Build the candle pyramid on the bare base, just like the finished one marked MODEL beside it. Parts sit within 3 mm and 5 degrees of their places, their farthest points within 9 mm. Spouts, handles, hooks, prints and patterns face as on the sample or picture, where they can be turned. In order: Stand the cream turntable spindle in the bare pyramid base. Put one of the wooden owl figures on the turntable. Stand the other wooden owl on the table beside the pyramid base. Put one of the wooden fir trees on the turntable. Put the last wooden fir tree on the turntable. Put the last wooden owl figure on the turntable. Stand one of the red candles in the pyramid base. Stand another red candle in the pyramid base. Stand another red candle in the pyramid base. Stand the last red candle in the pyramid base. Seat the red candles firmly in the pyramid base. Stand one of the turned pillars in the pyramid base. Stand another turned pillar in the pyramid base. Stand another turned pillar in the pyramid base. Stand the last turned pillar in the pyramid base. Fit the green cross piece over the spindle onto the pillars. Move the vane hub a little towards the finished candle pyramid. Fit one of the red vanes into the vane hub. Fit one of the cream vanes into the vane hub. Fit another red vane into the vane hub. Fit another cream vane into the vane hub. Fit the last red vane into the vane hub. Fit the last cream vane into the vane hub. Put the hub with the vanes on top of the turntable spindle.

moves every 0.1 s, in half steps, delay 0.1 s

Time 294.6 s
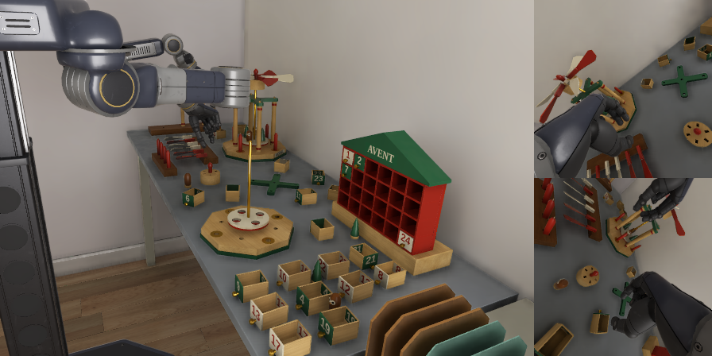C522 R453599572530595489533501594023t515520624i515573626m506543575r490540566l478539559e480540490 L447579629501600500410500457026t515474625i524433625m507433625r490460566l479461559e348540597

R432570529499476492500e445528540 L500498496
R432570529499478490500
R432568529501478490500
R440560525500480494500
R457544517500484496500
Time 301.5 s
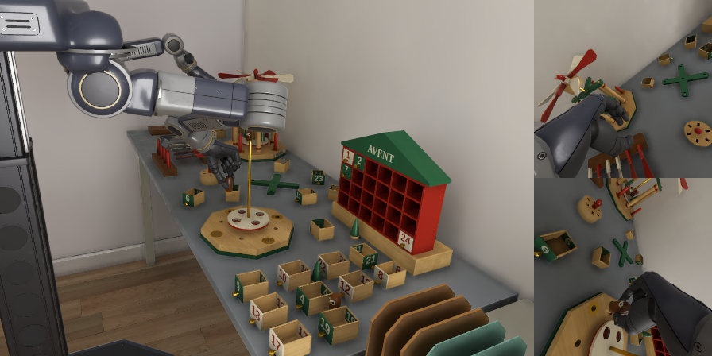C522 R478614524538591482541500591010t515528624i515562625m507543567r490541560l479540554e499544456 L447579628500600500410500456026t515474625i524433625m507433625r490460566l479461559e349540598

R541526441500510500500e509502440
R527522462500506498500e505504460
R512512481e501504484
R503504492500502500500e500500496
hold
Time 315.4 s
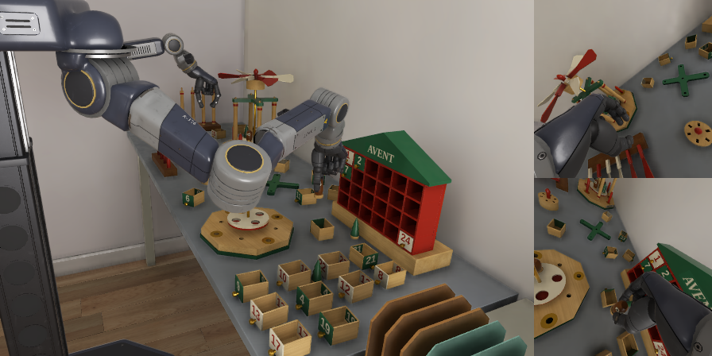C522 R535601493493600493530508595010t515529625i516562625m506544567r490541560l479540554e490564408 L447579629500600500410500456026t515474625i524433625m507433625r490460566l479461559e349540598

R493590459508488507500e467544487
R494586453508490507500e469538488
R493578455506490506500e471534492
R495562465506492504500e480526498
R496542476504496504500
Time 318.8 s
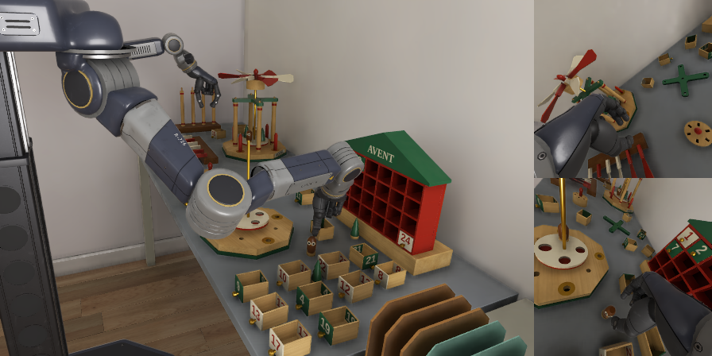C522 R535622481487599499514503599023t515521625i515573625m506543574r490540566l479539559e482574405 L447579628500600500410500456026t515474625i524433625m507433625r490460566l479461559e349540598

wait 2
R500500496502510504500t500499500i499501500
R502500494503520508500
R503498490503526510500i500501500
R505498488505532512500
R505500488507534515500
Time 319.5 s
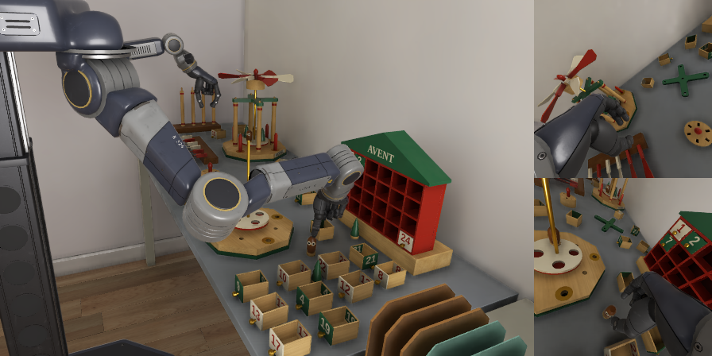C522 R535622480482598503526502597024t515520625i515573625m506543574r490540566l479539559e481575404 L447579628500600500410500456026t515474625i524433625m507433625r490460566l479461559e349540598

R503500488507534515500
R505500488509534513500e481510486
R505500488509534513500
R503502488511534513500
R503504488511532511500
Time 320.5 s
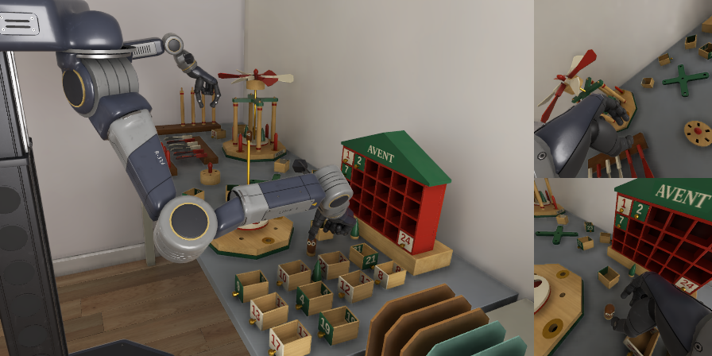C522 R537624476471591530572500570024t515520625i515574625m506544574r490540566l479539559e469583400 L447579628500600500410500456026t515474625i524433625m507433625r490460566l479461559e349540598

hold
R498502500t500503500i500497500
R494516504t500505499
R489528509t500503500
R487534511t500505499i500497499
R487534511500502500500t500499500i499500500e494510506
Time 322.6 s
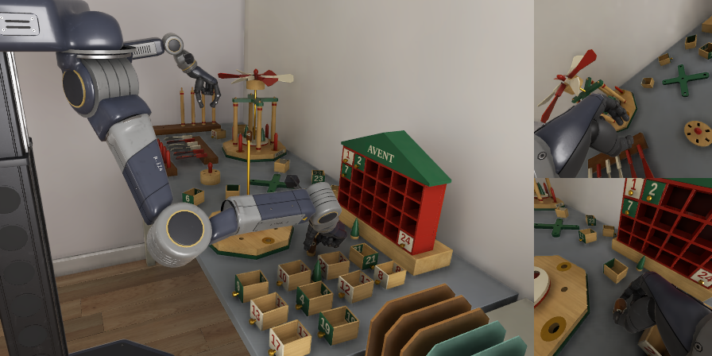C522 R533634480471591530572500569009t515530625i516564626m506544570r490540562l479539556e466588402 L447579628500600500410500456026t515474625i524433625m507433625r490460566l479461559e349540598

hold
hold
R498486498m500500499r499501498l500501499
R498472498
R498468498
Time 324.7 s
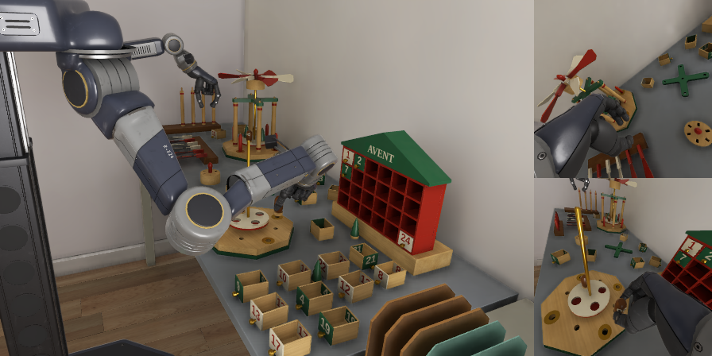C522 R510612491459590514526496597009t515530624i516565626m507544567r490541559l478540554e475581402 L447579628500600500410500456026t515474625i524433625m507433625r490460566l479461559e349540598

R448526524502466502500
R458532519502472502500
R471530512502480500500
R484516505
R494504500500498500500
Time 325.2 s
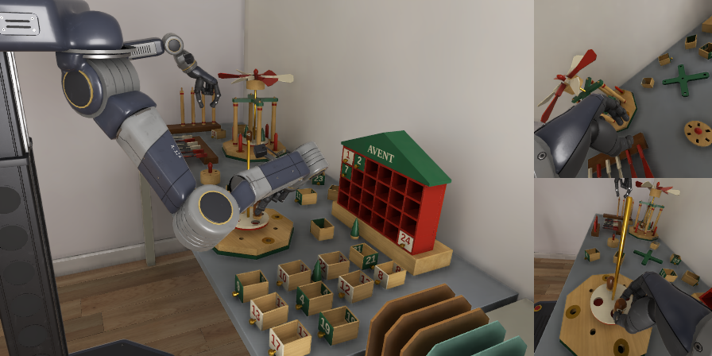C522 R498619496456590504497494600009t515530624i516565626m507544567r490541559l478540554e477583409 L447579629500600500410500456026t515474625i524433625m507433625r490460566l479461559e349540598

hold
hold
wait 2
R500504498502500500500
R500510498504498500500t502506499
R498512498504498500500
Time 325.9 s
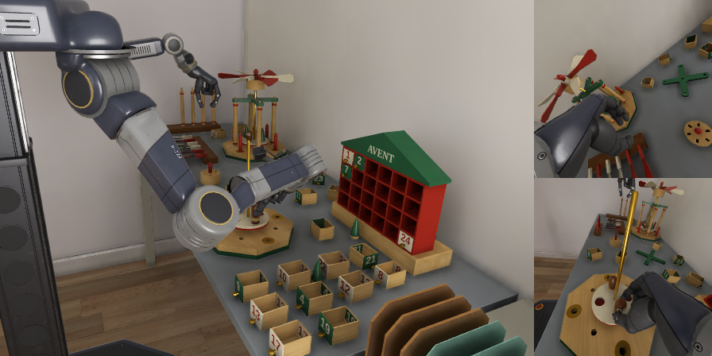C522 R497620497455589503496494600009t515530624i516565626m507544567r490541559l478540554e476583409 L447579628500600500410500456026t515474625i524433625m507433625r490460566l479461559e349540598

R498512498
hold
hold
hold
hold
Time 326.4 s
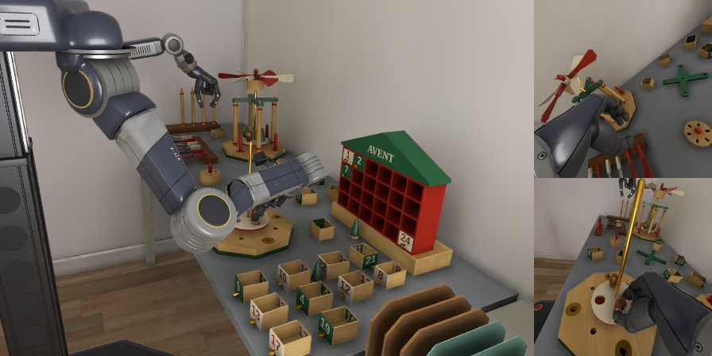C522 R497622497455589505495492600009t517530624i516564626m507544567r490541559l478540554e475584410 L447579628500600500410500456026t515474625i524433625m507433625r490460566l479461559e349540598

R500504498502498498500
R500506498502494496500e508494501
Rt499505499
Rt499504499i500496499
Rt500501500i500499500
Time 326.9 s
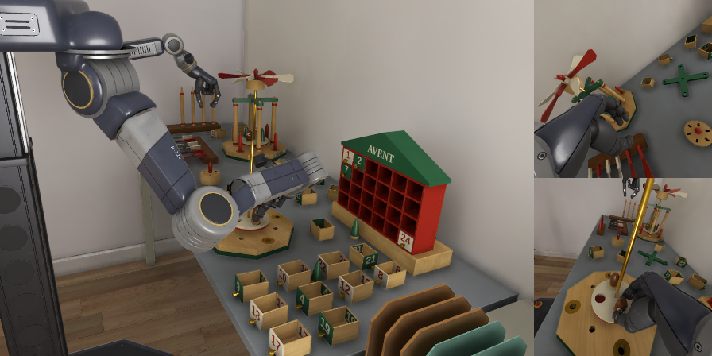C522 R498623497457590504492492599009t517530624i516564625m507544567r490541559l478540554e476583409 L447579628500600500410500456026t515474625i524433625m507433625r490460566l479461559e349540598

Rt500499500i500501500
Rt500498500i500503500
Rt500497500i500504500
R500500498t500497500i500504500
Rt500497500i500502500m500500502r500500502l500500502
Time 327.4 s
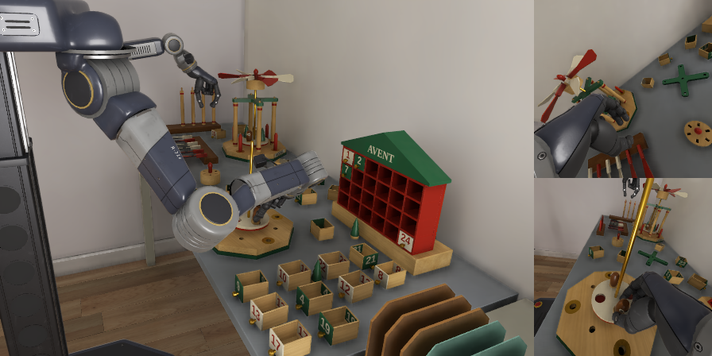C522 R498623497457590504492492599013t516528625i515567626m507544567r490541559l478540554e476584409 L447579628500600500410500456026t515474625i524433625m507433625r490460566l479461559e349540598

Rm500500505
R500496498t499496500i500502500m500500506
R510476497t499494500i500505500m500500502r500500502l500500502
R520454496t499495500m500500502r500500502
R522450496m500500502r500500502
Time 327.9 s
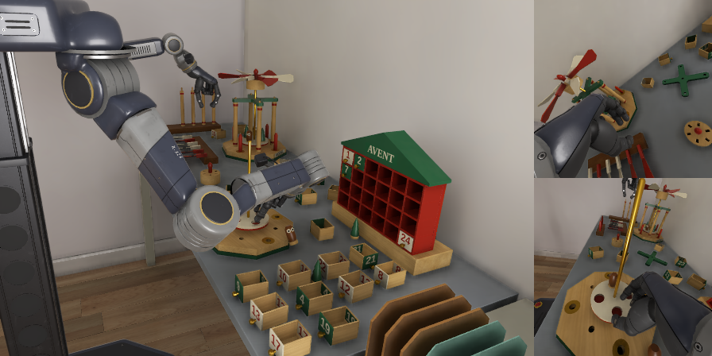C522 R499621497456590504492491599020t516523625i516571626m507543572r490541561l478540556e477583410 L447579628500600500410500456026t515474625i524433625m507433625r490460566l479461559e349540598

R518458497r500500502l501500502
R510476497r500500502
Rr500500502
R498498498l500499501
Rr500499501
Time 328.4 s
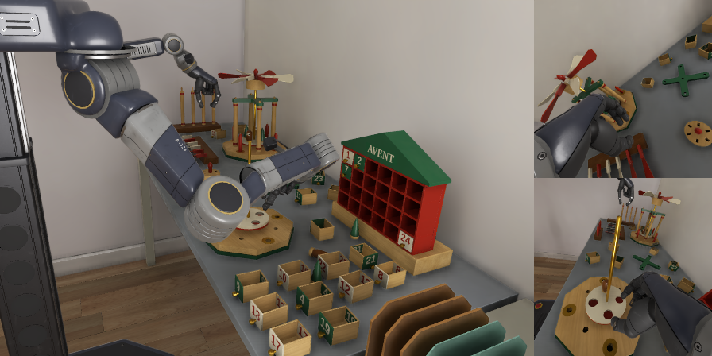C522 R503612496457590504492492599024t515520625i515574626m507543574r490541565l479540559e481579410 L447579628500600500410500456026t515474625i524433625m507433625r490460566l479461559e349540598

R502500496t500501500i500499500r500499501
R517508487500508498500t500506499i500495499m500500499r500499500
R532516478498518496500t500502500i500498500m500500501r500500501l501500500
R547522467496526494500t500504499i500496499m499500500r500500499e488500479
R559528460495530492500t500499500i500501500r500500501e488498477
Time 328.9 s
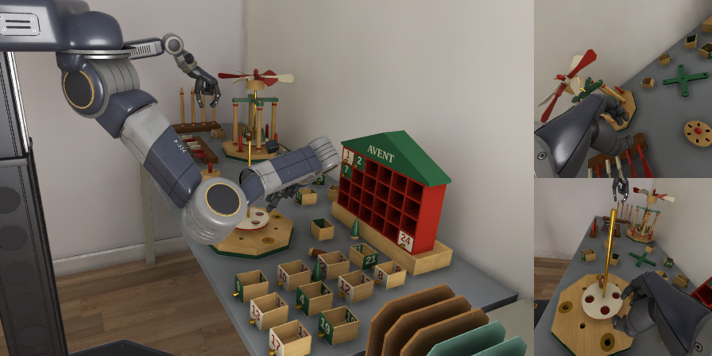C522 R507614494458591506499492600019t515523624i516571625m507543574r490540566l478539559e480579409 L447579629500600500410500456026t515474625i524433625m507433625r490460566l479461559e349540598

R566532457495532490500e487502481
R563532459495532492500
R563530459493532491500
R563530459493534491500i499500500
R563530461493532491500
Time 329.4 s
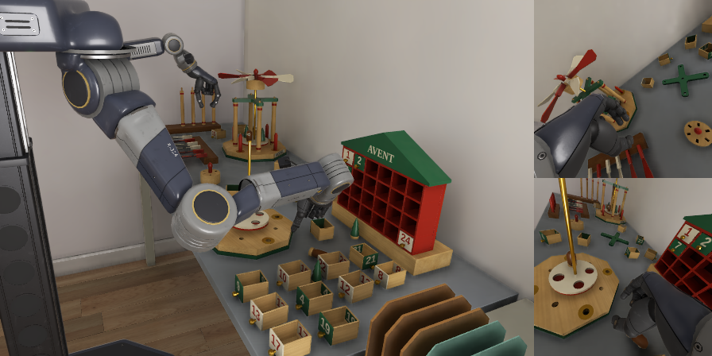C522 R525623483468594512528497596020t515523624i516572625m506543574r490540566l479539559e476580404 L447579628500600500410500456026t515474625i524433625m507433625r490460566l479461559e349540598

R559528462493530491500
R546522471494524494500e502494496
R532514480496516496500
R515506489498508498500
hold
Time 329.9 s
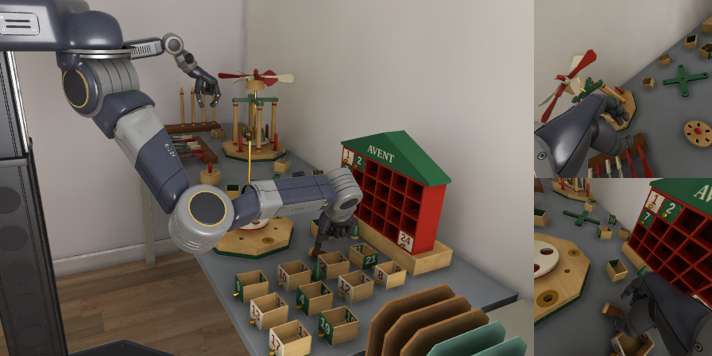C522 R539630475477596514550500586020t515523624i515572625m506543574r490540566l479539559e475580402 L447579628500600500410500456026t515474625i524433625m507433625r490460566l479461559e349540598

hold
hold
hold
hold
R498498500498500498500t500504500i500496500m501500499r500500498l500500499
Rt500499500i500501500m500500501r500500499l500500501
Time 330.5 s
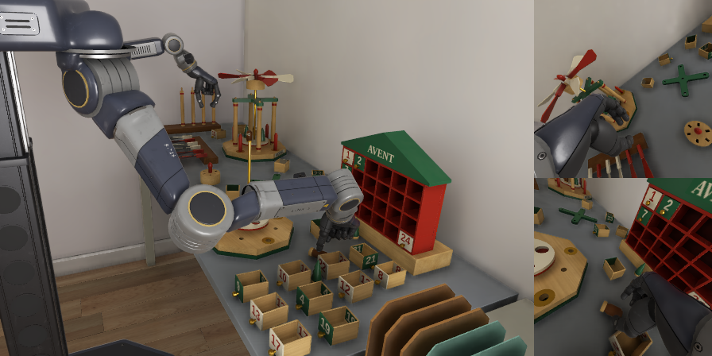C522 R540630475477596514551500586020t515523624i515572625m506543574r490540566l479539559e475580402 L447579628500600500410500456026t515474625i524433625m507433625r490460566l479461559e349540598

Rt500504500i500496500m500500499r500500499l500500499
Rt500498500i500501500m500500501r500500501l500500501
R498500498
R496502498t499500500i500499500
R494518500t500501500i500499500
R490532501500500502500t500501500
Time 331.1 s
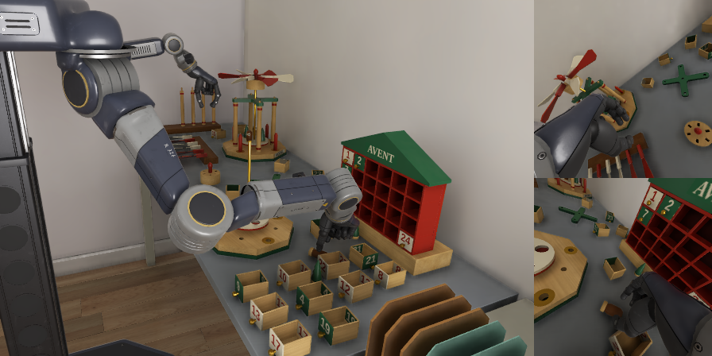C522 R540630475478597513551500586019t515523624i515571625m506543574r490540566l478539560e475580402 L447579628500600500410500456026t515474625i524433625m507433625r490460566l479461559e349540598

R490536503
R492530503t500503500i500497500
R494518502t500504500i500496500
R496506500i500496500
Rt500504500i500496500
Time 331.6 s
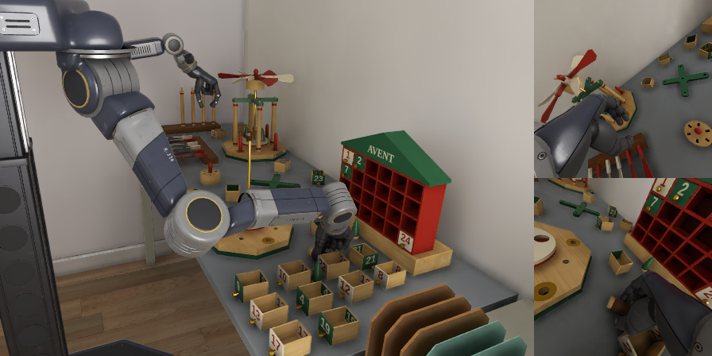C522 R538638476477596513551501586014t515526624i515568625m506543574r490540566l478539560e473583404 L447579628500600500410500456026t515474625i524433625m507433625r490460566l479461559e349540598

Rt500503500i500496500
Rt500503500i500495500
Rt500499500i500499500
Rt500504499i500495499m500500499r500500498l501500499
Rt501507498i501494498m500500497r500500497l501500497
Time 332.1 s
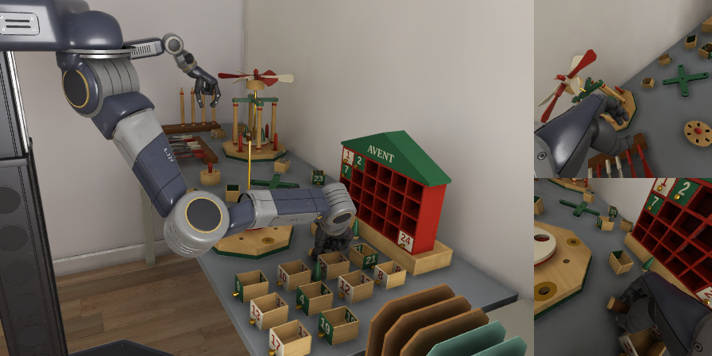C522 R538638476477596513551501586010t515529624i515564626m506543574r490540566l478539560e473583404 L447579628500600500410500456026t515474625i524433625m507433625r490460566l479461559e349540598

Rt501508498i501492498
Rm500500497r500500497l501500497
Rm500500497r500500497l500500497
Rm500500497
Rm500500497r500500497l500500498
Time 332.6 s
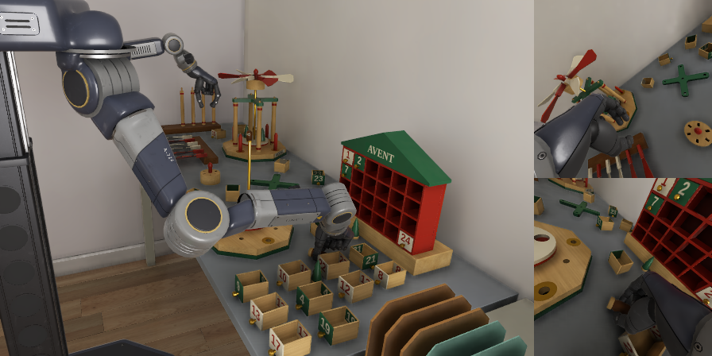C522 R538638476477596513551501586009t515530624i515563625m506543570r490540561l479539555e473583404 L447579628500600500410500456026t515474625i524433625m507433625r490460566l479461559e349540598

R498488498
R498474498m500500497r500501498l500501498
R500472498
R500478498
R498486498m500501498r500501499l500501499
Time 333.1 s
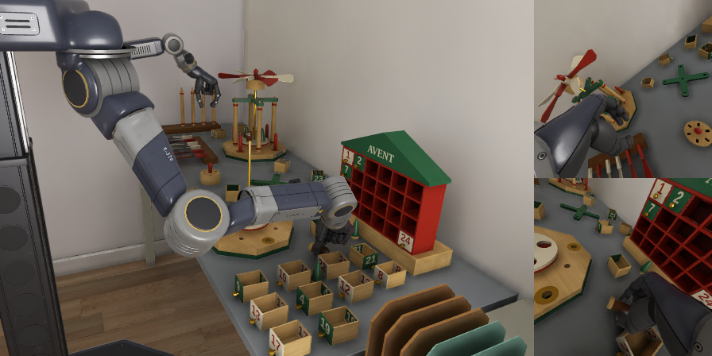C522 R538634476477597513551501586009t515530624i515563625m507544566r490541559l478540553e473582403 L447579628500600500410500456026t515474625i524433625m507433625r490460566l479461559e349540598

hold
hold
Rr499501499
R496496500500500498500
R488478505499500492500e491498485
R475456512495500482500e484498475
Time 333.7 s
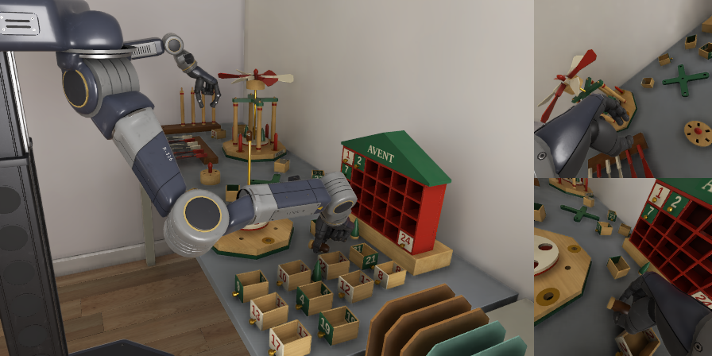C522 R537632476478597513551500586009t515530624i515563625m507545564r490542557l478541552e473582403 L447579628500600500410500456026t515474625i524433625m507433625r490460566l479461559e349540598

R467442513492500473500e478498470
R465438513490500469500e480496474
R473444512489502467500
R483454507487502467500
R492466501486500469500
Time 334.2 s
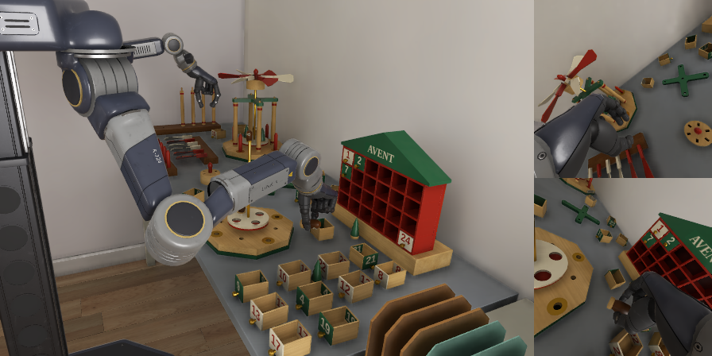C522 R531619479503600505551494586009t515530624i515563625m507545564r489542557l478541552e468581395 L447579628500600500410500456026t515474625i524433625m507433625r490460566l479461559e349540598

R498476498484500469500
R504482496485500467500
R506484494487500467500
R506486494487500467500
R506486494485500467500
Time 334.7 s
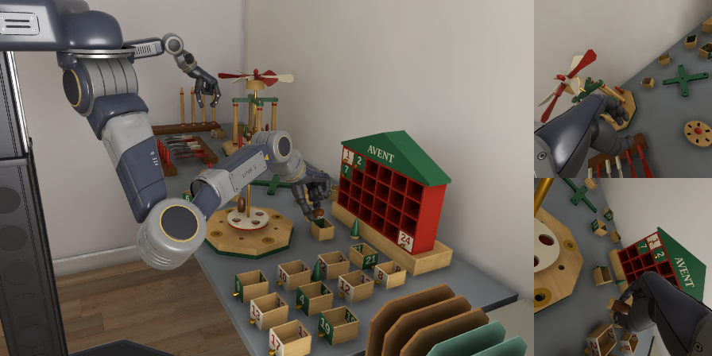C522 R533611478536593490549490587009t515530624i515563625m507545564r489542557l478541552e465583394 L447579628500600500410500456026t515474625i524433625m507433625r490460566l479461559e349540598

R509488493485502467500e488512505
R509490493487502467500e484516505
R506496494487500467500e477520506
R504506496485496467500
R504522496482492469500
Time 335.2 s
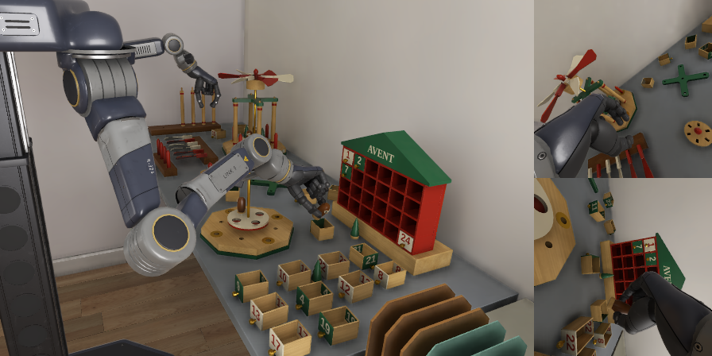C522 R536609477563575478546487588009t515530624i515563625m507545564r489542557l478541552e460587396 L447579628500600500410500456026t515474625i524433625m507433625r490460566l479461559e349540598

R502540498482486473500
R498558500484482475500
R496570502484478479500
R494574504483476481500
R494572502485476481500
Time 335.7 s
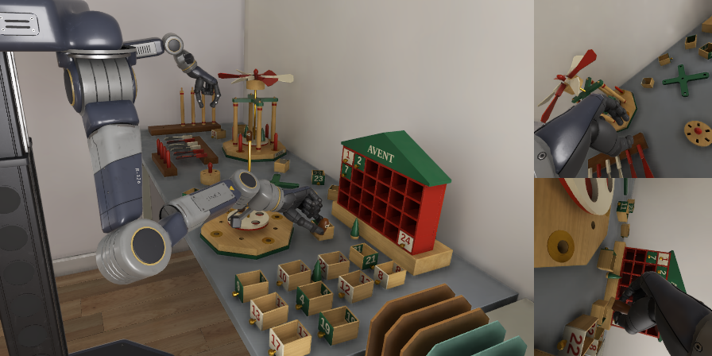C522 R537622477582554480528493596009t515530624i515563625m507545564r489542557l478541552e450592396 L447579628500600500410500456026t515474625i524433625m507433625r490460566l479461559e349540598

R494558502489480485500
R496540502493486491500
R498520500498492496500
R498504498500498498500
hold
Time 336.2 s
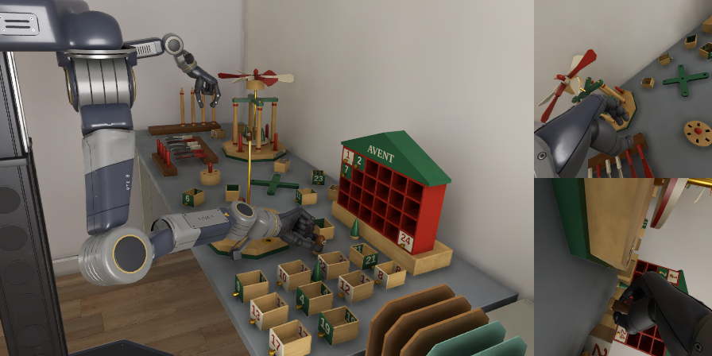C522 R536634478589544488515498599009t515530624i515563625m507545564r489542557l478541552e441596398 L447579628500600500410500456026t515474625i524433625m507433625r490460566l479461559e349540598

hold
R500508496
R500514494498500498500
R500510496t500507499
Rt500505499i501495499
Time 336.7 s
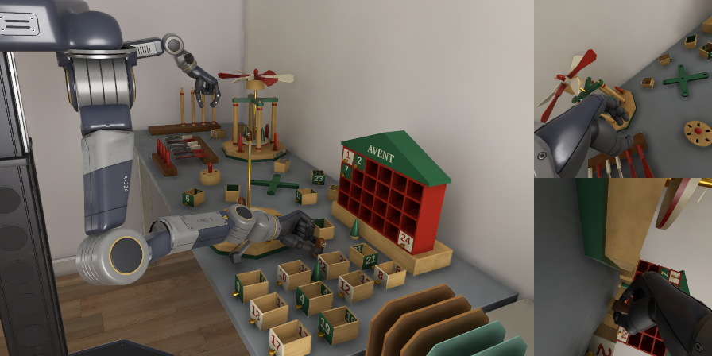C522 R536635478589543487515499599009t515530624i515563625m507545564r489542557l478541552e439597399 L447579628500600500410500456026t515474625i524433625m507433625r490460566l479461559e349540598

Rt500502500i500498500
Rt500499500i500501500
Rt500498500i500502500
Rt500496500i500503500
Rt500496500i500504500
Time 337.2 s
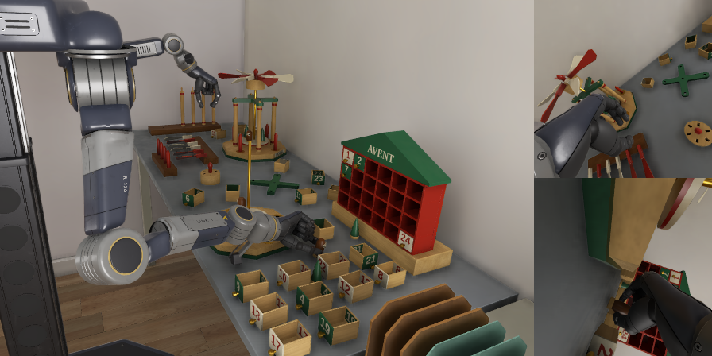C522 R536635478589543487515499599012t515528624i515565626m507545564r489542557l478541552e439597400 L447579628500600500410500456026t515474625i524433625m507433625r490460566l479461559e349540598

Rt500495500i500506500m500501503r500499504l500500502
Rt500496500m500500506l501497503
Rl501498505
Rm500500505r500500502
Rm500499505r500500502l500500503
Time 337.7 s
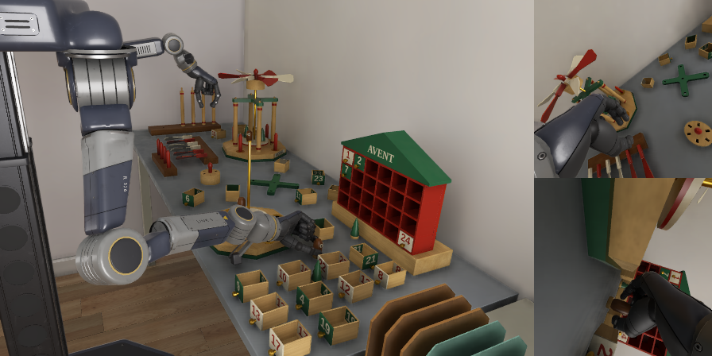C522 R536635478589543487515499599021t515522624i515572626m507544570r490541561l479539556e439597400 L447579628500600500410500456026t515474625i524433625m507433625r490460566l479461559e349540598

Rr500500502
Rr500500502l500500502
Rr500500502
R496498498
R486490499r500500502
R476480500r500499501
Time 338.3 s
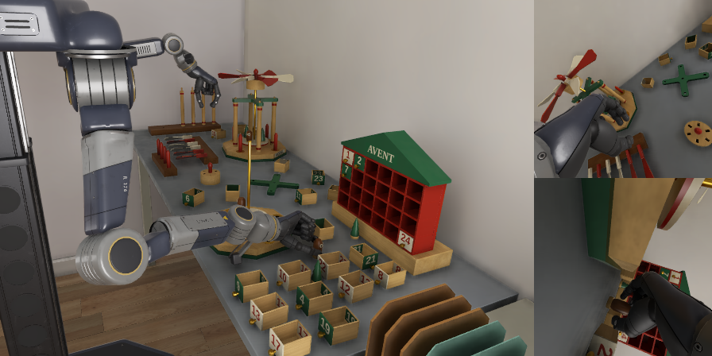C522 R536635478589543487515499599021t515522624i516572626m507543574r490541565l478539559e439597400 L447579628500600500410500456026t515474625i524433625m507433625r490460566l479461559e349540598

R474472502
R478468502
R484470501
R486476499
R492486499
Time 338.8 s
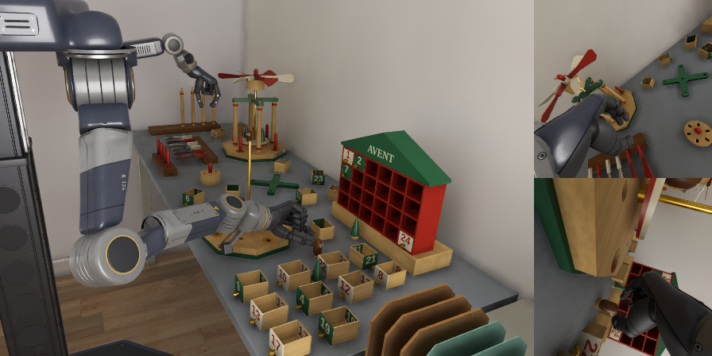C522 R530628479589543487515499599021t515522624i516572626m507543574r490540566l478539559e439595395 L447579628500600500410500456026t515474625i524433625m507433625r490460566l479461559e349540598

hold
hold
hold
R502472502498500500500
R506442506496502500500
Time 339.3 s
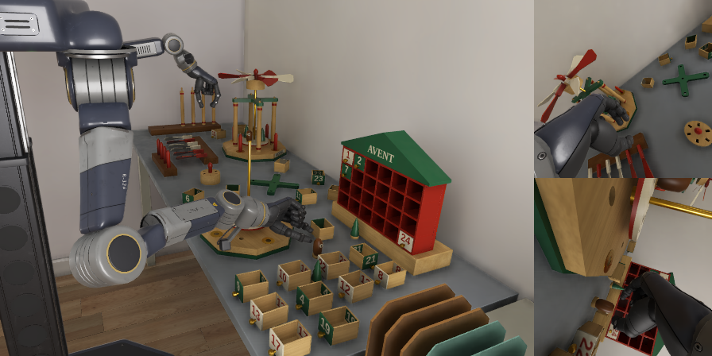C522 R529626479589543487515499599021t515522624i516572626m507543574r490540566l478539559e440594394 L447579628500600500410500456026t515474625i524433625m507433625r490460566l479461559e349540598

R507418509496504500500
R509402511496504498500
R509394513494504498500
R509392513494504500500
R509394513494504500500
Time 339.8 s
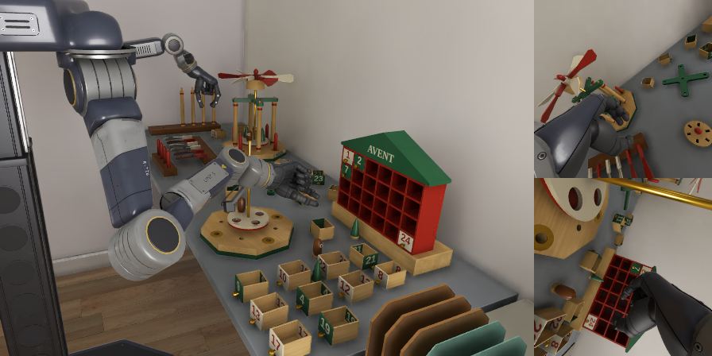C522 R532601482589542482518504598021t515522624i516572626m507543574r490540566l478539559e456587392 L447579628500600500410500456026t515474625i524433625m507433625r490460566l479461559e349540598

R509394513494506500500
R509394513496506500500
R509394513496504500500e582442532
R511394511496504504500e582428532
R512400507497502510500
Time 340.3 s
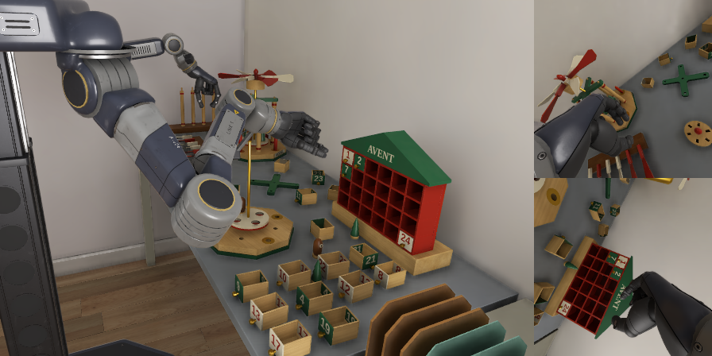C522 R535572486588541476522509597021t515522624i516572626m507543574r490540566l478539559e478574399 L447579628500600500410500456026t515474625i524433625m507433625r490460566l479461559e349540598

R506438498504496520500
R503482488510492529500
R499514482511490533500
R500532480511490535500
R500542480509488535500
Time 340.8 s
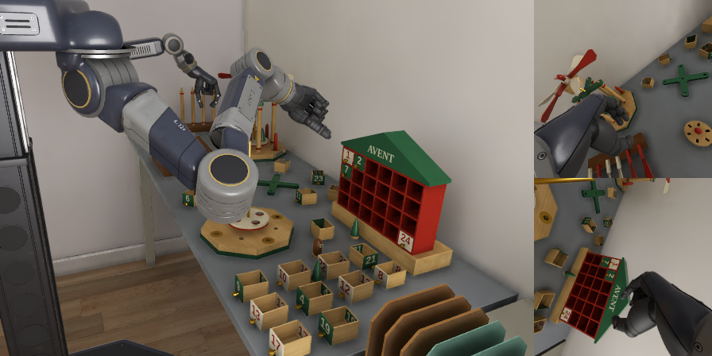C522 R536564485577562484514508599021t515522624i516572626m507543574r490540566l478539559e486564401 L447579628500600500410500456026t515474625i524433625m507433625r490460566l479461559e349540598

R500544480509488535500
R499542482509488535500
R499542482507486535500
R497542482505486535500
R500542480503488534500
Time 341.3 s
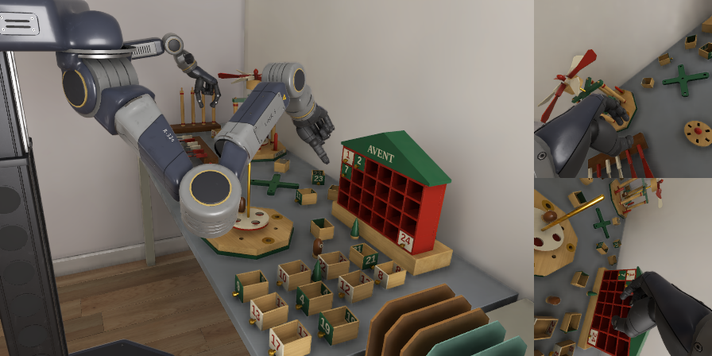C522 R535576481556583496502503600021t515522624i516572626m507543574r490540566l478539559e480569397 L447579628500600500410500456026t515474625i524433625m507433625r490460566l479461559e349540598

R499542482503486534500
R499542484503486536500
R501542484501486536500
R501542482501486534500
R499542484499486534500
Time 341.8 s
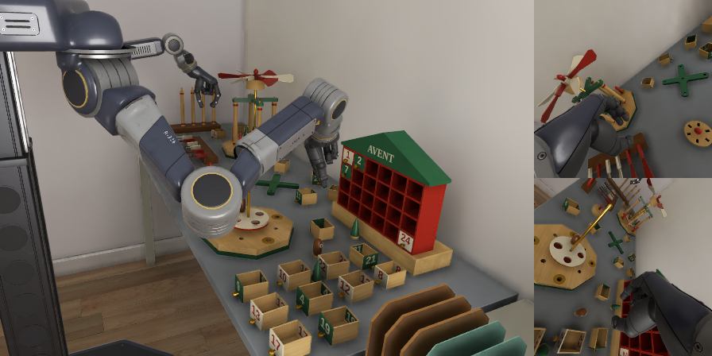C522 R534590477522598505487498599021t515522624i516572626m507543574r490540566l478539559e481570398 L447579628500600500410500456026t515474625i524433625m507433625r490460566l479461559e349540598

R499542484499484534500
R502546480498484532500
R500552472496482530500e522486524
R499562456494478522500e515490515
R499570438495476508500e502500502
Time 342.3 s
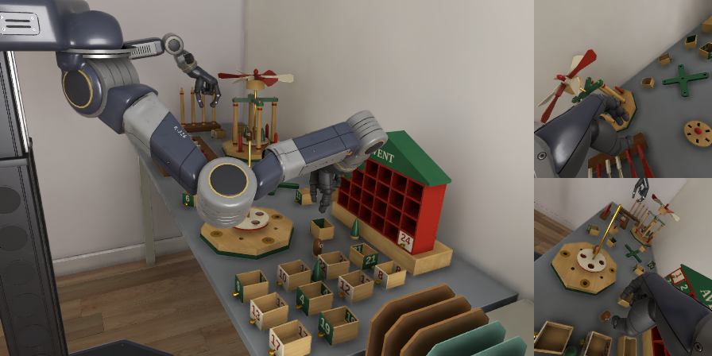C522 R533603470491600504472494596021t515522624i516572626m507543574r490540566l478539559e485569404 L447579628500600500410500456026t515474625i524433625m507433625r490460566l479461559e349540598

R496570425496478494500
R496562421497480484500
R497548436499484482500
R497532456499488486500
R498514478
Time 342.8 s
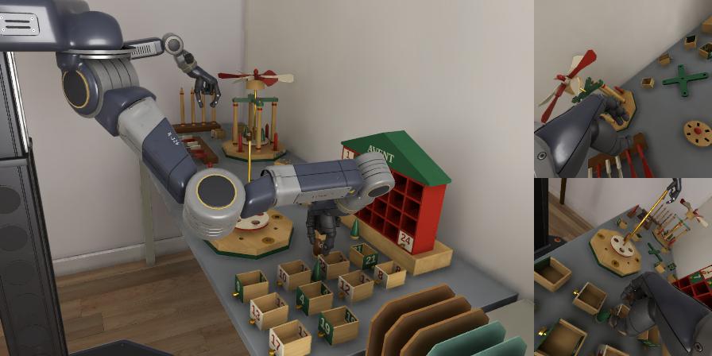C522 R533620452499600500455499589021t515522624i516572626m507543574r490540566l478539559e481572400 L447579628500600500410500456026t515474625i524433625m507433625r490460566l479461559e349540597

R498504494
R498500500500500500500
hold
hold
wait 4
R498516498500502500500t500503500i500496499
